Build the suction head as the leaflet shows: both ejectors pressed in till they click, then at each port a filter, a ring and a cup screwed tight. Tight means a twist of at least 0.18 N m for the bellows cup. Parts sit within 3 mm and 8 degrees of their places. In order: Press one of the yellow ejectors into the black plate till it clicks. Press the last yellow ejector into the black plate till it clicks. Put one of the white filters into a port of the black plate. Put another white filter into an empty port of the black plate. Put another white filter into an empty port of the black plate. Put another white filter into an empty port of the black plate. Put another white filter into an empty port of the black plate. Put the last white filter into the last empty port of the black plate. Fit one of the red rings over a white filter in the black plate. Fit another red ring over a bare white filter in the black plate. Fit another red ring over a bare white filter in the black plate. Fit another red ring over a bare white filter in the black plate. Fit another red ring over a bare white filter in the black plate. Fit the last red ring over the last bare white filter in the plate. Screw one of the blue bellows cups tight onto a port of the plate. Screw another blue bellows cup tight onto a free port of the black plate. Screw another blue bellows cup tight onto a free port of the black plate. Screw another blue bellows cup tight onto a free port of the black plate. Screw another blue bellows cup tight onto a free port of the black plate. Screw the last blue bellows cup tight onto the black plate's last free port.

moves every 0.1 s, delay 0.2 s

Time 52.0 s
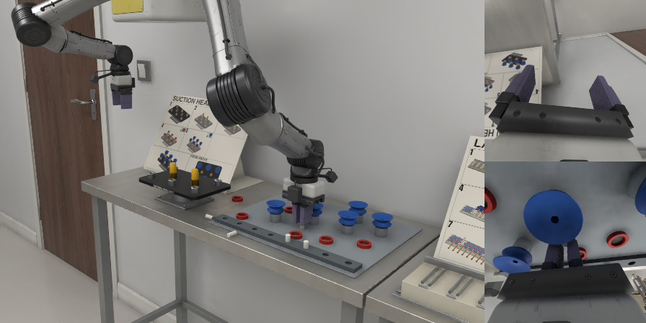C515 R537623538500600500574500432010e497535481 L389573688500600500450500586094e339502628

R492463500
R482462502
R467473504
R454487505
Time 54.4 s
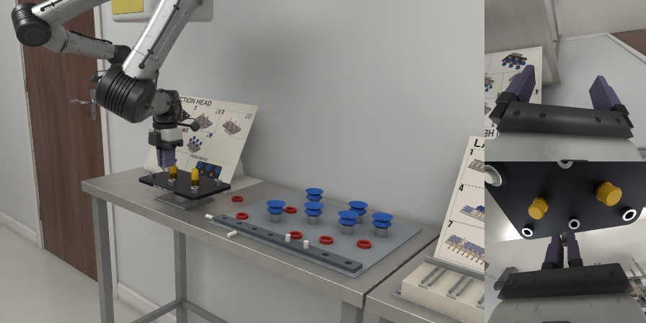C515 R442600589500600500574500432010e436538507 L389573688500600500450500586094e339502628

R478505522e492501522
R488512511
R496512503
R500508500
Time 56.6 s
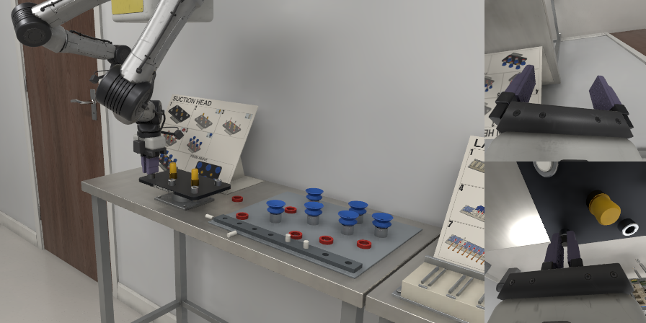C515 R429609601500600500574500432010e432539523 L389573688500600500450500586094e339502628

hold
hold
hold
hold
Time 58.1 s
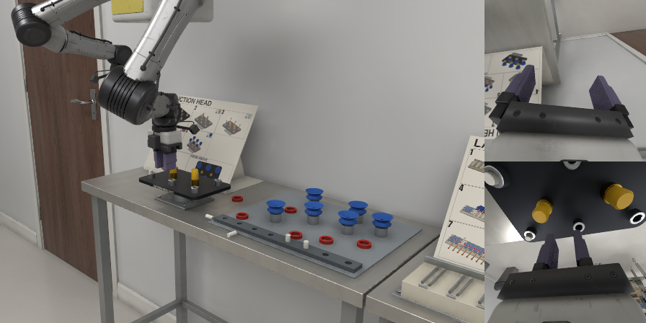C515 R445603587500600500574501432028e438539507 L389573688500600500450500586094e339502628

R541506465
R541506465
R541505465e532493470
R541505466
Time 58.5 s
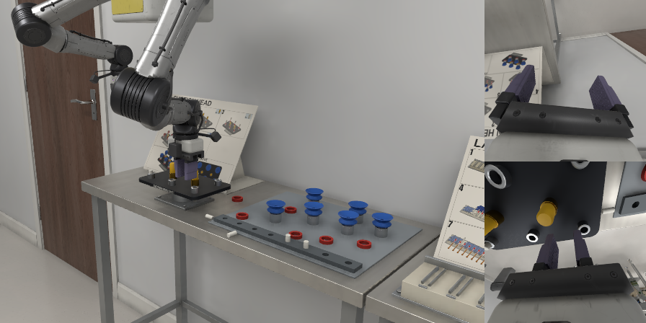C515 R462605572500600500574501432028e449538494 L389573688500600500450500586094e339502628

R540505465
R540505465
R540505465
R541506465
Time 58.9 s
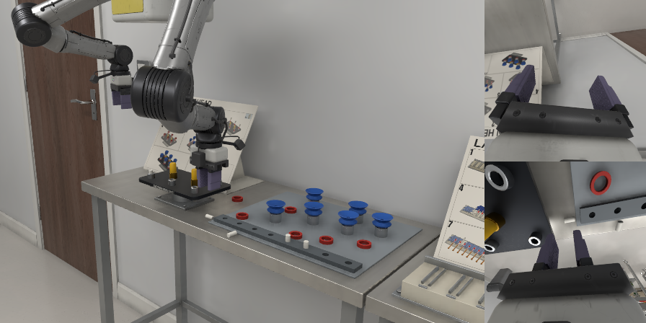C515 R479607557500600500574500432028e461534481 L389573688500600500450500586094e339502629

R541506465
R540505465
R540505465
R540505465
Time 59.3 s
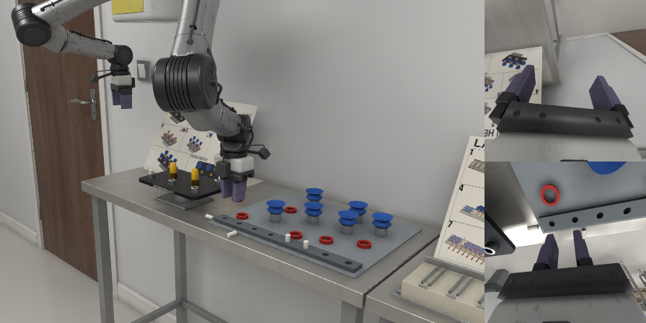C515 R495610542500600500574500432028e474528471 L389573688500600500450500586094e339502629

R541505465
R539505467
R537504469
R529503475
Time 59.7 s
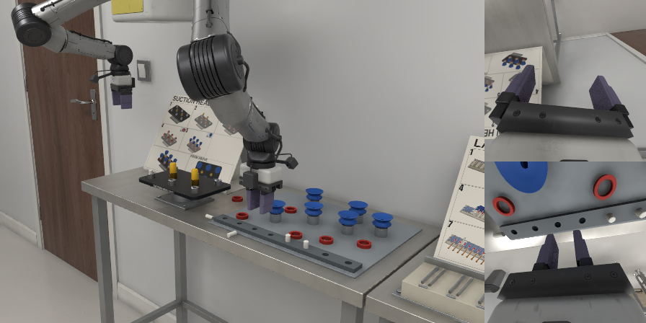C515 R512612527500600500574500432028e486520464 L389573688500600500450500586094e339502629

R521502482
R512502489
R506501494
hold
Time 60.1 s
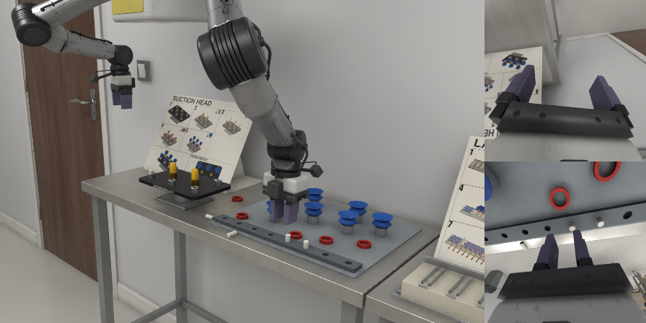C515 R524613516500600500574500432028e494514461 L389573688500600500450500586094e339502628

R501500499
hold
R500500500
R499502501
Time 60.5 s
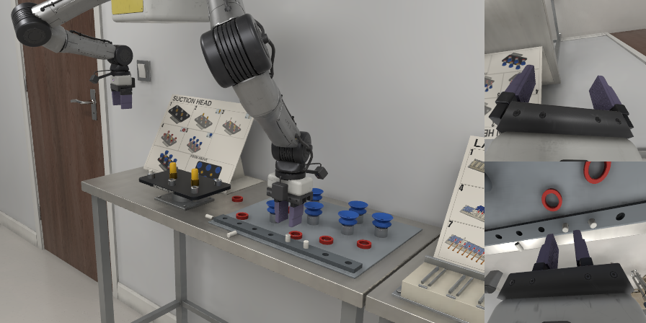C515 R526613514500600500574500432028e495514460 L389573688500600500450500586094e339502628

R499511501
R500520500
R500521500
R500517500500500500472
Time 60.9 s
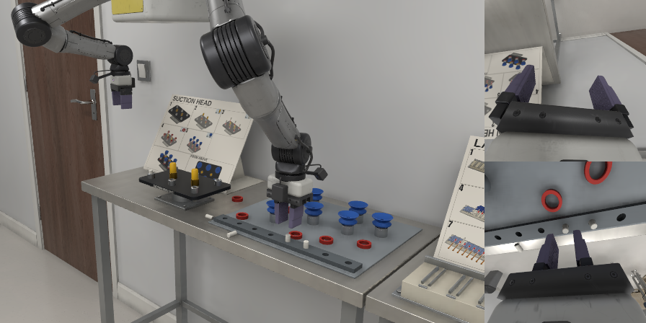C515 R526615514500600500574500432028e495515461 L389573688500600500450500586094e339502628

R500511500
R500507500
hold
hold
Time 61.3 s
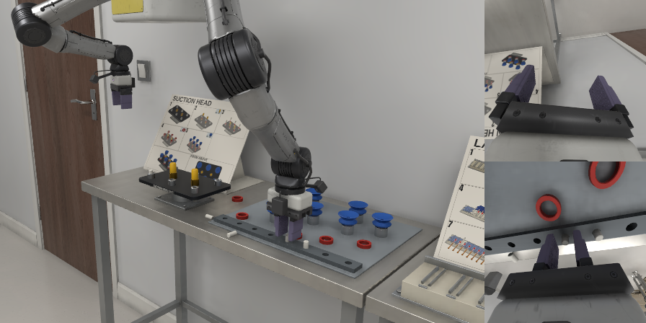C515 R526623514500600500574500432024e494520465 L389573688500600500450500586094e339502628

hold
hold
R500495500
R500489500
R500486499
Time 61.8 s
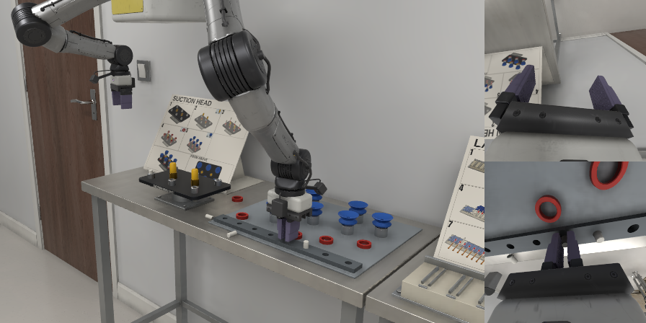C515 R526623514500600500574500432010e494520465 L389573688500600500450500586094e339502628

R499484500
R495480506
R490478514
R480482526
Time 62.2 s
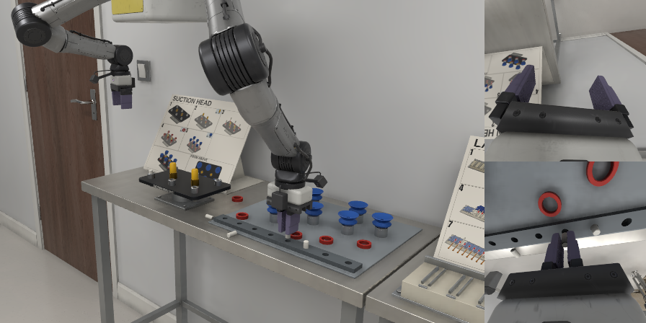C515 R526618514500600500574500432010e494517462 L389573688500600500450500586094e339502628

R472488538
R467491544
R467491545
R468491544
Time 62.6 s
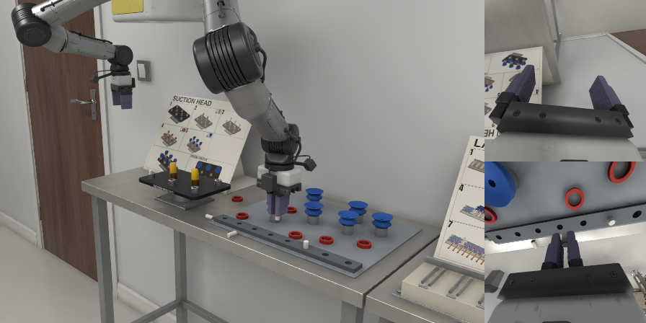C515 R519610524500600500574500432010e491518463 L389573688500600500450500586094e339502628

R467492544
R466492544
R467491544
R467491544
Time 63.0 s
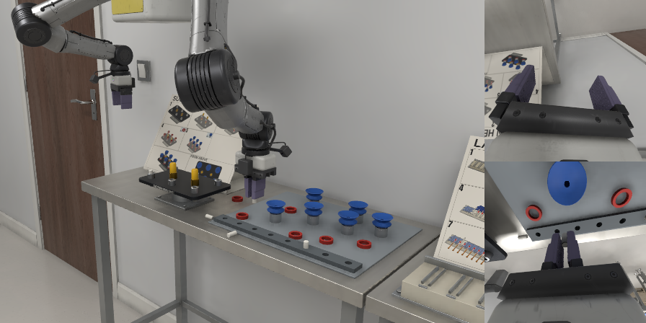C515 R505607543500600500574500432010e481529472 L389573688500600500450500586094e339502628

R467491544
R467492544
R467492543
R467491544
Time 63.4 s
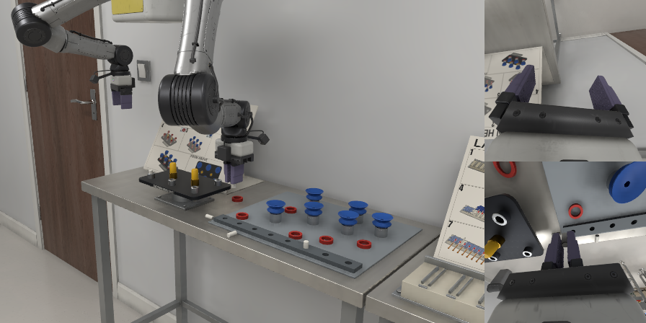C515 R491603562500600500574500432010e471539485 L389573688500600500450500586094e339502628

R467491544
R467491544
R468492543e482510540
R469497541
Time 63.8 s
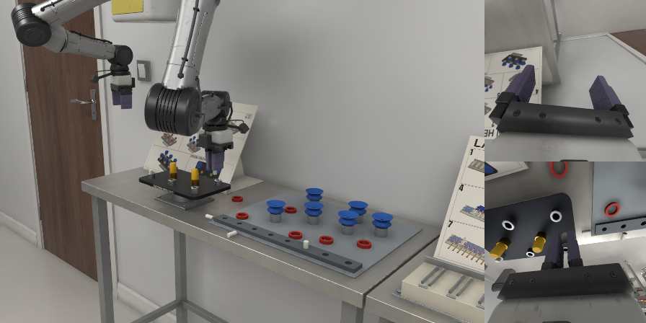C515 R478599581500600500574500432010e461545501 L389573688500600500450500586094e339502628

R472503537
R481511525
R491517512
R498515502
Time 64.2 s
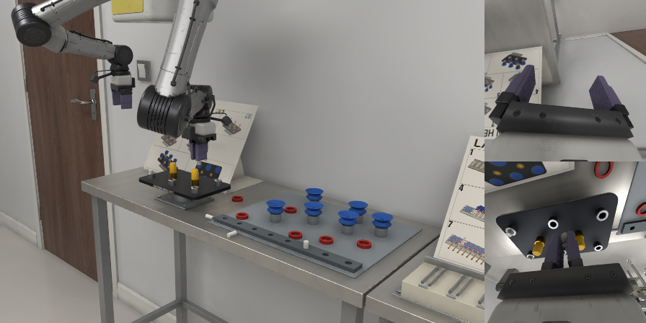C515 R465598599500600500574500432010e454549518 L389573688500600500450500586094e339502628

R500509500
hold
R500501500
hold
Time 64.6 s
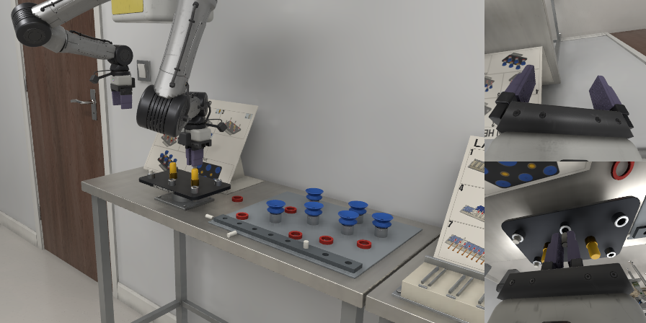C515 R463603602500600500574500432010e454549521 L389573688500600500450500586094e339502628

hold
R500501500
R501503500
R501505500
R501506500
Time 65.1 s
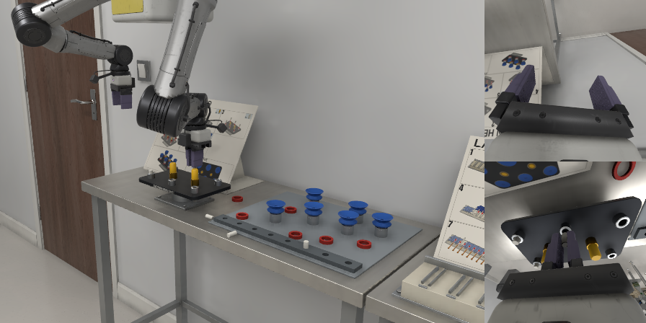C515 R463604602500600500574500432010e454549521 L389573688500600500450500586094e339502628

R500506500
R500506500
R500506500
R500506500
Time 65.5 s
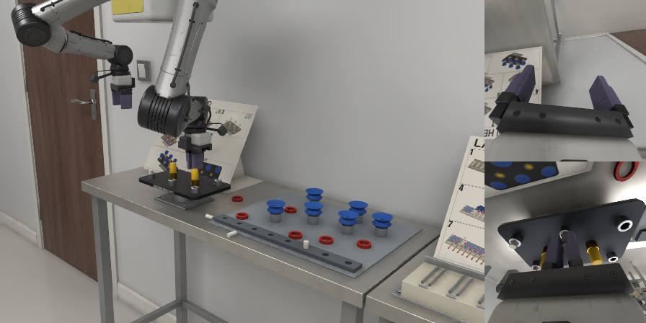C515 R463607602500600500574500432010e454549521 L389573688500600500450500586094e339502628

R500506500
R500505500500500500517
hold
R500501500
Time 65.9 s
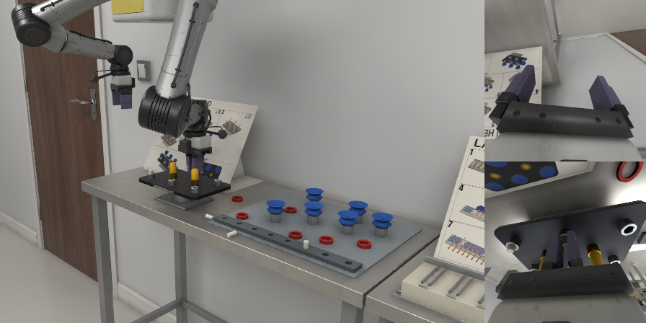C515 R463609602500600500574500432010e455550521 L389573688500600500450500586094e339502628

hold
hold
hold
hold
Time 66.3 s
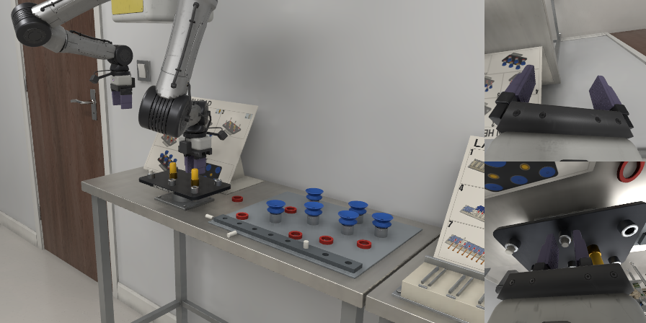C515 R463610602500600500574500432027e455550522 L389573688500600500450500586094e339502628

hold
R501486499
R503473497
R510466487
R520469474
R528483463e517495465
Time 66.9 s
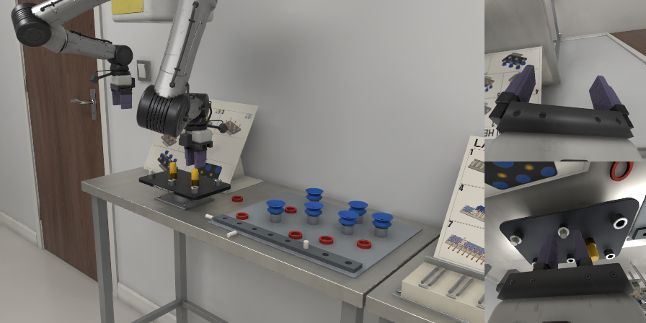C515 R464602601500600500574501432027e454549520 L389573688500600500450500586094e339502628

R533499458
R535507456
R535509455
R534509455
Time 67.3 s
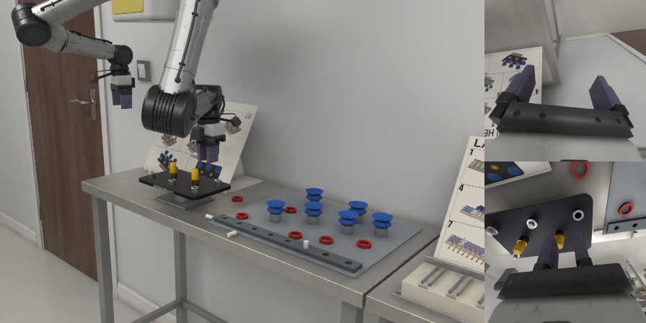C515 R476597585500600500574500432027e459547507 L389573688500600500450500586094e339502628

R535509456
R535510456
R535510456
R534509456
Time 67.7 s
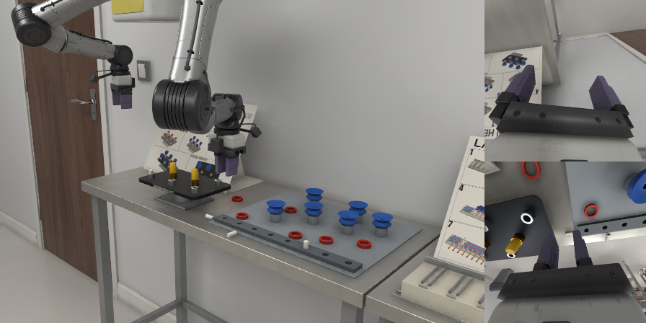C515 R490601566500600500574500432027e468541490 L389573688500600500450500586094e339502629

R534509456
R534509456e527475471
R535509457e527475473
R535509456
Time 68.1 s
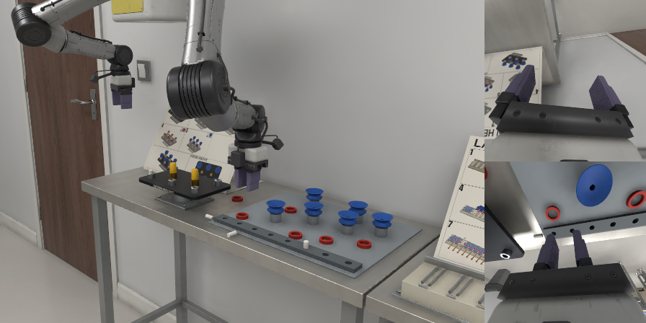C515 R504605547500600500574500432027e478532476 L389573688500600500450500586094e339502629

R534509456
R534509457
R534509457
R533509457
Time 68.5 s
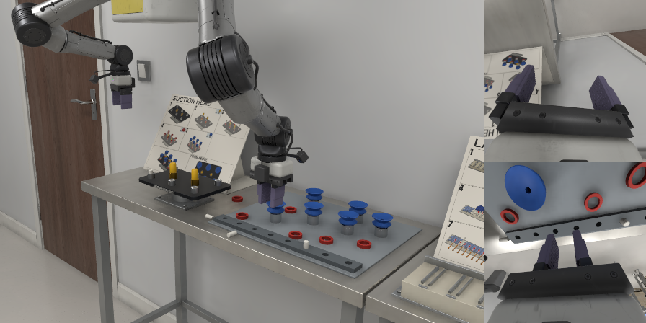C515 R518609528500600500574500432027e489521465 L389573688500600500450500586094e338502629

R531508459
R525506467
R519504477
R512503486
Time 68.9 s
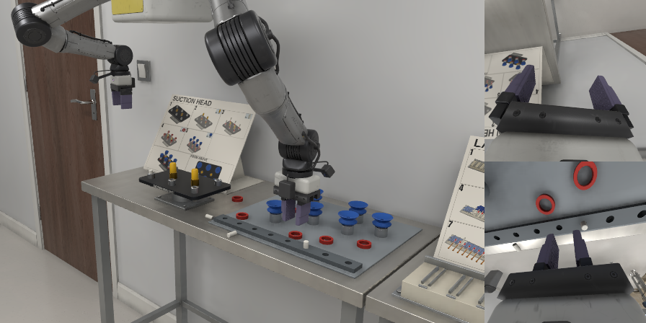C515 R531612511500600500574500432027e497512460 L389573688500600500450500586094e339502628

R506502493
R502501497
hold
hold
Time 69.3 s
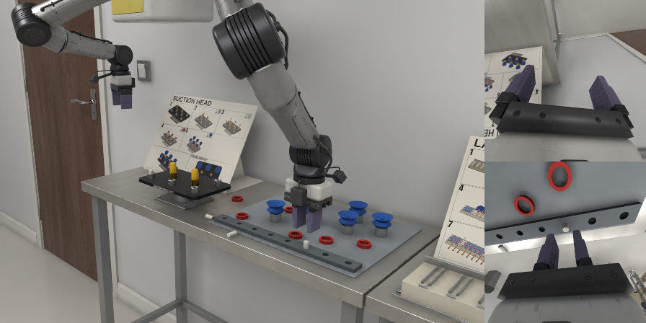C515 R536613505500600500574500432027e501509459 L389573688500600500450500586094e339502628

R500511500
R500521500
R499523500
R500518500500500499472
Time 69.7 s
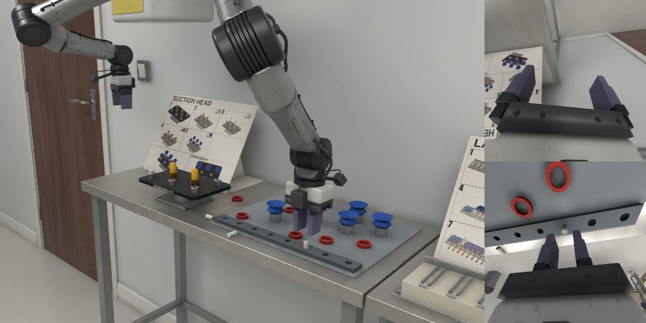C515 R536616505500600500574500432027e501511459 L389573688500600500450500586094e339502628

R501511499
R500506500500500500500
hold
R499501500
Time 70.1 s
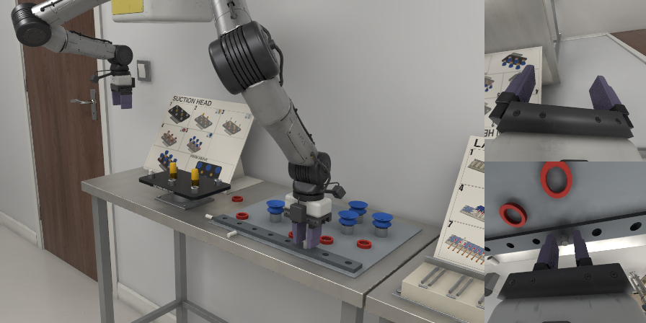C515 R536623505500600500574500432025e499517463 L389573688500600500450500586094e339502628

hold
hold
R500495500
R500490500
R501486500
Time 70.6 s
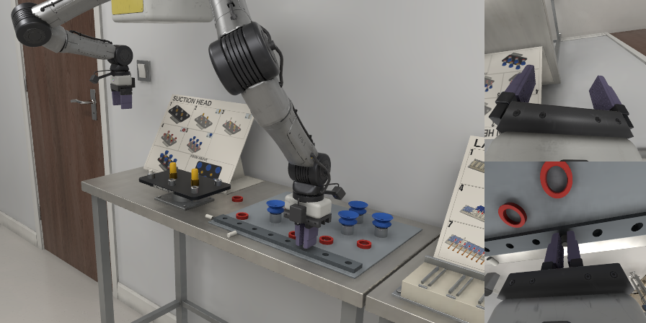C515 R536623505500600500574500432010e499517463 L389573688500600500450500586094e339502628

R499484500
R495480505
R488478510
R476483521
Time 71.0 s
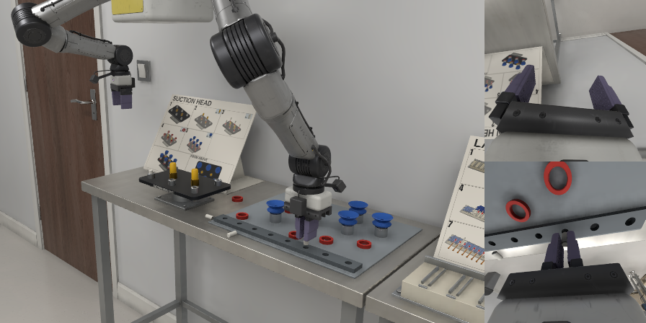C515 R535618505500600500574500432010e500513461 L389573688500600500450500586094e339502628

R465490530
R459494536
R459495536
R460494535
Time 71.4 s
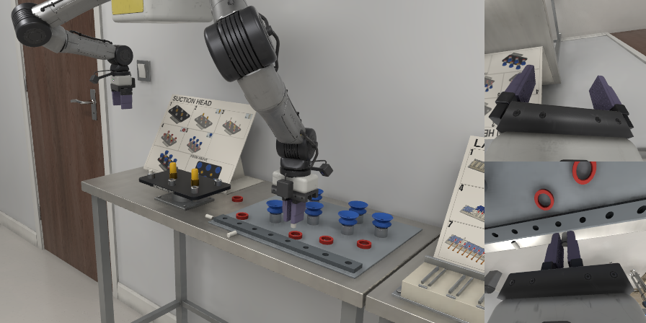C515 R526611513500600500574500432010e496512459 L389573688500600500450500586094e339502628

R459494535
R459494535
R459495535
R459494535
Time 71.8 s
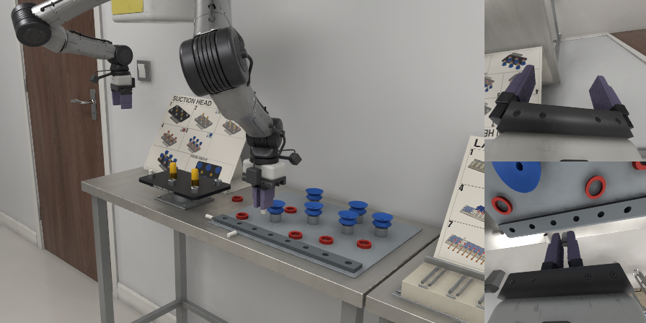C515 R509608529500600500574500432010e485519463 L389573688500600500450500586094e339502628

R460494535
R460494535
R460494535
R459494536
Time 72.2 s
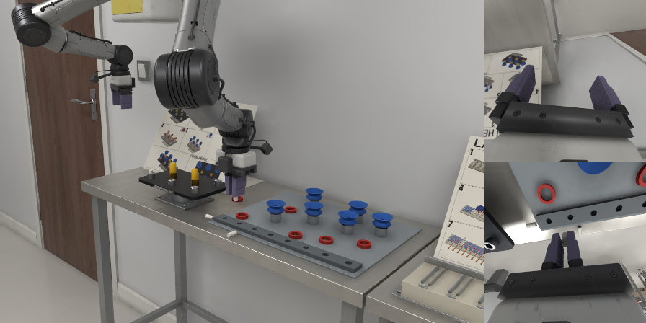C515 R493606544500600500574500432010e472528471 L389573688500600500450500586094e339502628

R459494536
R459494535
R460494534
R460494535
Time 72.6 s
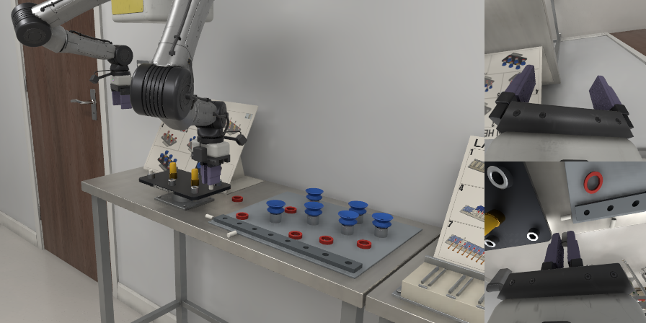C515 R476603559500600500574500432010e458534483 L389573688500600500450500586094e339502628

R460494535
R461494533
R464496530
R474504522
